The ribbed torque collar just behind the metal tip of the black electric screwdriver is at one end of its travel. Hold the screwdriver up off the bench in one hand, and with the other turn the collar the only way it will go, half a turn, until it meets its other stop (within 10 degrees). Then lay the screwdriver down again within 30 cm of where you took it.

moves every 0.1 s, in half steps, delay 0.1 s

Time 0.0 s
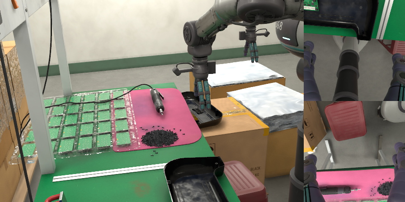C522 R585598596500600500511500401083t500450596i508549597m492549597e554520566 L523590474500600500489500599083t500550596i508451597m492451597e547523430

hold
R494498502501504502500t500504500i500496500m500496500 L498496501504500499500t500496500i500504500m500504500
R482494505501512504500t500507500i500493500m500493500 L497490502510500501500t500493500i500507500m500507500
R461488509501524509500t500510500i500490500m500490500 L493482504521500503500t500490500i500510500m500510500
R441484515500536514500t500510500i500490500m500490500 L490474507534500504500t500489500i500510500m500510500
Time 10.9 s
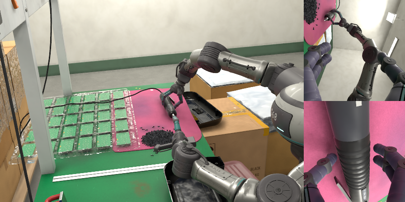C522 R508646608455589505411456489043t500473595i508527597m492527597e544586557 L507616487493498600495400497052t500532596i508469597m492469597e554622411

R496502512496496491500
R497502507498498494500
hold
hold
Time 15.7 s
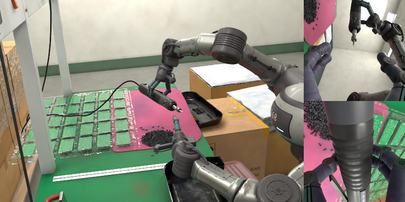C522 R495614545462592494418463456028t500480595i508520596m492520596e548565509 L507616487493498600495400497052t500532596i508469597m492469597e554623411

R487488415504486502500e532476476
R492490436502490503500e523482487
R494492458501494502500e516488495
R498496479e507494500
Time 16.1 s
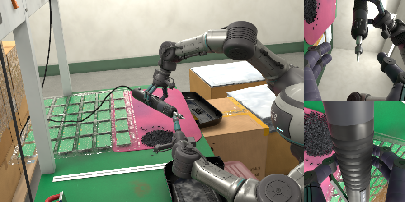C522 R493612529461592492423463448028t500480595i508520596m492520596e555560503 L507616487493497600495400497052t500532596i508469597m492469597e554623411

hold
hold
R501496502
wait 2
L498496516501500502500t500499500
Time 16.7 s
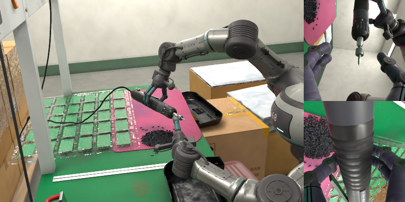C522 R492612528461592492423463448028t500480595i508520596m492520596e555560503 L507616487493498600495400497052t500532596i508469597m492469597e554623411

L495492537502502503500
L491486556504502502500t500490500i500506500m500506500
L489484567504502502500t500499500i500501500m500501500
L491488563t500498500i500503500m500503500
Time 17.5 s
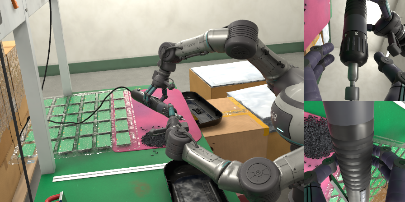C522 R492612528461592492423463448028t500480595i508520596m492520596e555560503 L505612506494495600497400495045t500528596i508472596m492472596e549621426

Li500500501m500500501
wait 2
Lt500499500i500502500m500502500
Lt500495500i500505500m500505500
hold
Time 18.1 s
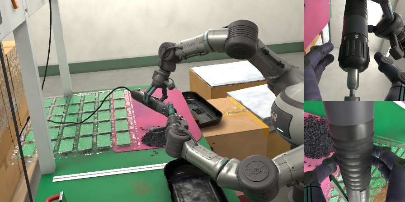C522 R492612528461592492423463448028t500480595i508520596m492520596e555560503 L505612507494495600497400495045t500529596i508472597m492472597e549621428

Lt500495500i500505500m500505500
Lt500495500i500505500m500505500
L500500500t500495500i500505500m500505500
Lt500495500i500505500m500505500
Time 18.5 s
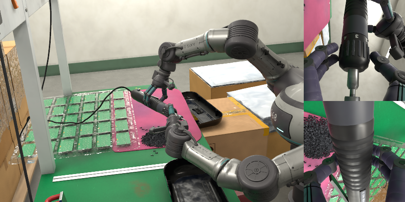C522 R492612528461592492423463448028t500480595i508520596m492520596e555560503 L505612507494495600497400495034t500523596i508478597m492478597e549621428

Lt500499500i500506500m500501500
Lt500495499i500504499m500504499
Lt500486495i500509497m500510497
Lt500478491i500514495m500515495
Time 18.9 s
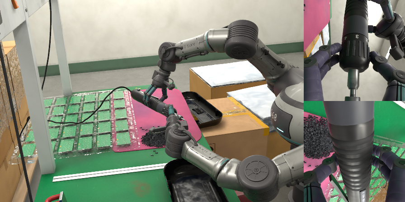C522 R492612528461592492423463448028t500480595i508520596m492520596e555560503 L504612507494495600497400495030t500522597i508481597m492479597e549621428

Lt500478491i500516495m500517495
L502498499499500503500i500516495
L502498499493500512500
L502498499485500522500m500517494
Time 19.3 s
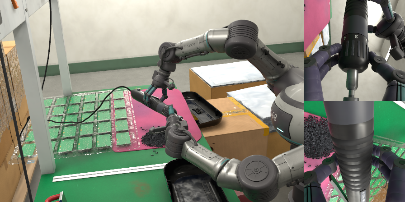C522 R492612528461592492423463448028t500480595i508520596m492520596e555560503 L505612507494495600498400495027t500519596i508481597m492480597e549621428

L502498499475498535500
L502496499469498547500
L502496499467498552500
L503496501466498554500
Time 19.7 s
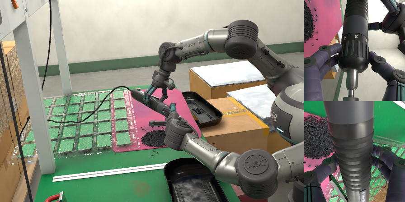C522 R492612528461592492423463448028t500480595i508520596m492520596e555559503 L505612507493510599522403511027t500519596i508481597m492480597e547615426

L503496501465498552500
L503496501465498552500e494440487
L502496499465498552500
L503498501465498552500
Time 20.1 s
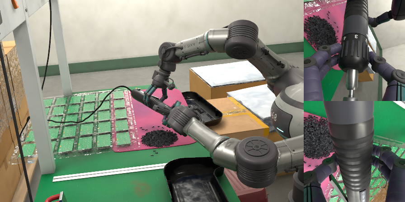C522 R492612528461592492423463448028t500480595i508520596m492520596e555559503 L505612507483530594556425534027t500519596i508481597m492480597e546605423

L503498501466498551500
L503498501466498551500
L503498501465498552500
L506498501465498552500e512428518
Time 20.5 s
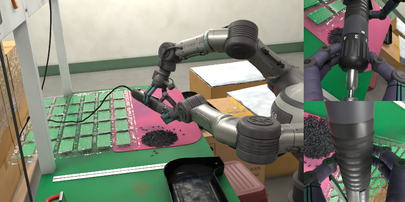C522 R492612528461592492423463448028t500480595i508520596m492520596e555560503 L505612507468543584578461550027t500519596i508481597m492480597e546591423

L506498501465500552500
L503500501465498552500
L503498501466498554500
L503498501466498554500
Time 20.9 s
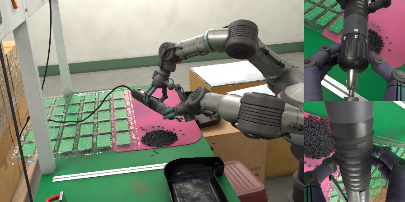C522 R492612528461592492423463448028t500480595i508520596m492520596e555559503 L505612508452547574584501554027t500519596i508481597m492481597e548581426

L503498501466498554500
L503500501466498554500
L503500501465498552500
L503500501466498551500
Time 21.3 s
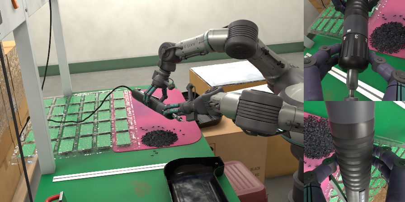C522 R492612528461592492423463448028t500480595i508520596m492520596e555559503 L505612508431540560571551548027t500519596i508481597m492481597e547580430

L503500501466498551500
L503502501465498552500e500500529
L503502501465496552500
L503502501466498554500
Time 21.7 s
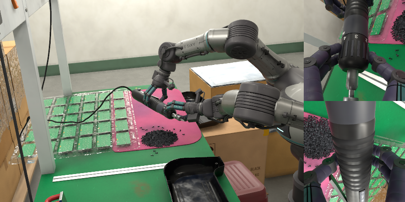C522 R492612528461592492423463448028t500480595i508520596m492520596e555559503 L505612508419527552548581534027t500519596i508481597m492481597e548579436

L502502499466498554500
L502502499468498550500
L500502500473498539500
L500502500479498530500
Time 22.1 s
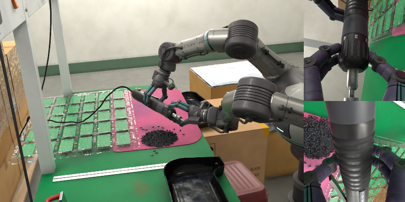C522 R492612528461592492423463448028t500480595i508520596m492520596e555559503 L506612508411503546508599509027t500519596i508481597m492481597e548579443

L502500499489498517500
hold
hold
Lt500484494i500513496m500513496
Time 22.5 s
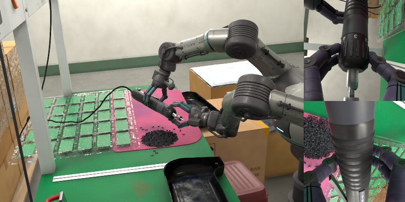C522 R492612528461592492423463448028t500480595i508520596m492520596e555559503 L506612508411495545494600500027t500519596i508481597m492481597e549579446

L502500496t500494499i500504499m500505499
L504500495498500501500t500501500i500499500m500499500
L507500493
L517500482
R502496503 L528500470t500500499i500499500m500499500
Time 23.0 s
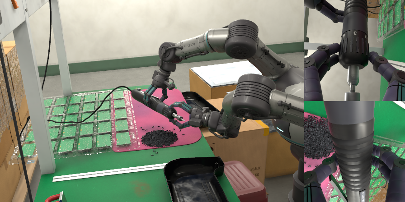C522 R492612528461592492423463448028t500480595i508520596m492520596e555559503 L507612507411495545494600499031t500521596i508479597m492479597e549579446

R504496514500502500500e500492514 L538500456t500502500i500497500m500497500
R506498532500504500500e499484532 L545500449t500507500i500493500m500494500
R511502560499508498500e497478554 L539500458t500510501i500491500m500491500
R515504586497512499500e494482564 L527500472t500511500i500489500m500489500
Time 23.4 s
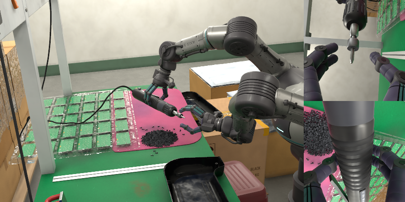C522 R493612533462592493422463450028t500480595i508520596m492520596e555558506 L515613497411495545494600499038t500525596i508475597m492475597e549576440

R518510601497516499500e488492565 L515500486t500512500i500489500m500488500
R519514605499516498500e482504560 Lt500512500i500488500m500488500
R519518605499516498500 Lt500512500i500488500m500489500
R519520605497516499500 Lt500511500i500488500m500489500
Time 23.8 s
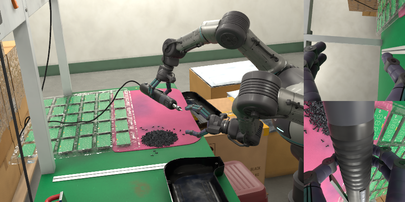C522 R497615554462592495416464459028t500480595i508520596m492520596e553556520 L517613495411495545494600499067t500539596i508462597m492461597e550575437

R519524605497516499500 Lt500509500i500491500m500491500
R518528603497514499500
R518532601497514499500 L500500500i500499500
R517536599497516499500 Lm500501500
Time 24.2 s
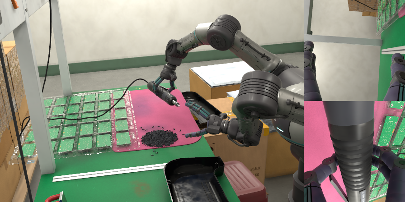C522 R501621577462593497412463470028t500480595i508520596m492520596e549560535 L517613495411495545494600499083t500550596i508450597m492450597e550575437

R517540599497516499500
R517542599499514498500e502554580
R517544594499514498500
R514546587498514501500
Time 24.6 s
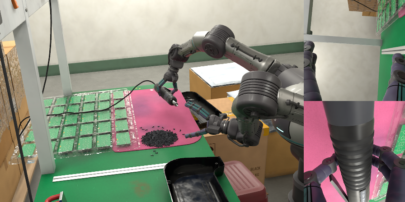C522 R504631598463593499409464481028t500480595i508520596m492520596e548571552 L517613495411495545494600499083t500550596i508451597m492451597e549575437

R512548566498510501500
R509548542500506500500
R504542521500504500500
R502536506
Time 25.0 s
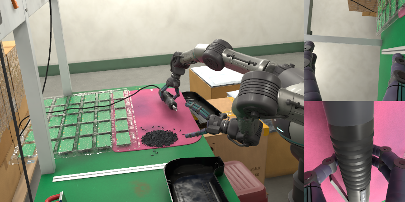C522 R506641610463593500408464487028t500480595i508520596m492520596e550585564 L517613495411495545494600499083t500550596i508451597m492451597e550575437

R500524500
R499512498
hold
hold
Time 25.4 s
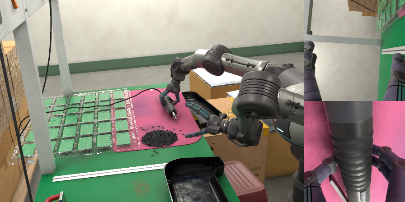C522 R506647611463593501408464488028t500480595i508520596m492520596e550590565 L517613495411495545494600499083t500550596i508451597m492451597e550575437

hold
hold
R502498499t500521491i500482494m500482494
R503496501t500501500i500499500m500499500
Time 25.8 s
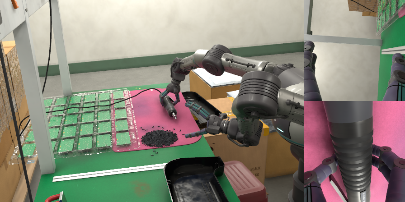C522 R506647611463593501408464488029t500480595i508520596m492520596e550590565 L517613495411495545494600499083t500550596i508451597m492451597e550575437

Rt500499500i500501500m500501500
R503492501
R506484501t500501500i500501500m500501500
R510472501i500501500m500501500
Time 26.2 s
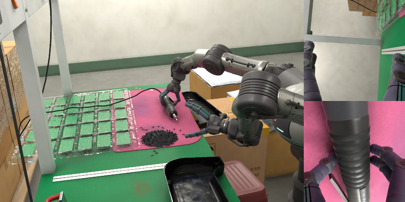C522 R507647611463593501408464488034t500476596i508522597m492522597e550590565 L517613495411495545494600499083t500550596i508451597m492451597e550575437

R517450501t500497500i500504500m500504500
R525428502t500492500i500508500m500508500
R528414503t500489500i500511500m500510500
R528414503t500488500i500512500m500511500
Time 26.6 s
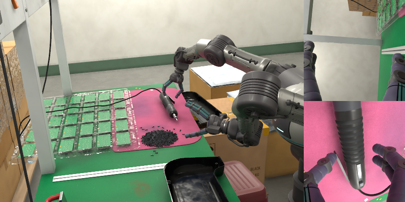C522 R511634612463593501408464488044t500472596i508527597m492527597e551582564 L517613495411495545494600499083t500550596i508451597m492451597e550575437

R521432503t500488500i500512500m500512500e519458497
R513454501t500488500i500512500m500512500
R507476500t500489500i500512500m500512500
Rt500491500i500509500m500510500
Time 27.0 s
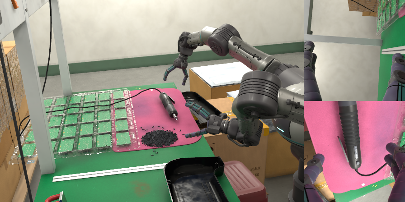C522 R515621612463593501408464488073t500457596i508542597m492542597e555573563 L517613495411495545494600499083t500550596i508451597m492451597e549575438

hold
Ri500502500m500502500
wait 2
R500500500
R500502500
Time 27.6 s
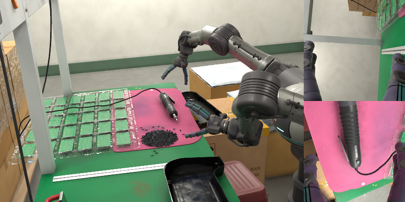C522 R515621612463593501408464488083t500450596i508550597m492550597e555572562 L517613495411495545494600499083t500550596i508451597m492451597e549575438

hold
hold
hold
hold
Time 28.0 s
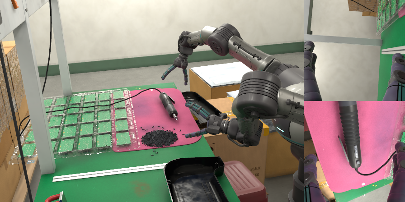C522 R515621612463593501408464488083t500450596i508550597m492550597e555572562 L517613495411495545494600499083t500550596i508451597m492451597e549575438

hold
hold
hold
hold
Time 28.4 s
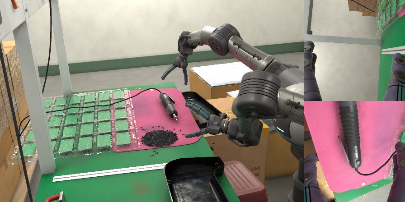C522 R515621612463593501408464488083t500450596i508550597m492550597e555572562 L517613495411495545494600499083t500550596i508451597m492451597e549575438

hold
hold
hold
hold
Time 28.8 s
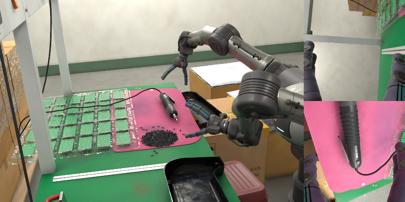C522 R515621612463593501408464488083t500450596i508550597m492550597e555572562 L517613495411495545494600499083t500550596i508451597m492451597e549575438

done
